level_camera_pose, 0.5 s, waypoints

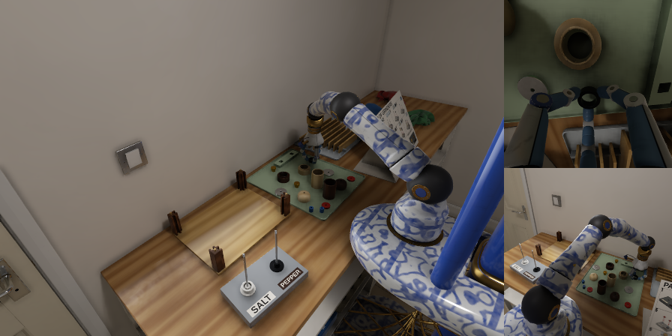R 247 773 1187, 0 100 0, -18 0 98, 29, tips 0 -21 147, 20 12 147, -19 12 147. Base. Camera 812, -3 56 83, 100 6 0
R562693547500600500482500598029t500500500i500500500m500500500 B500500500

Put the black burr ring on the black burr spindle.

R553679523500600501482499598014t500514494i483490492m517489491
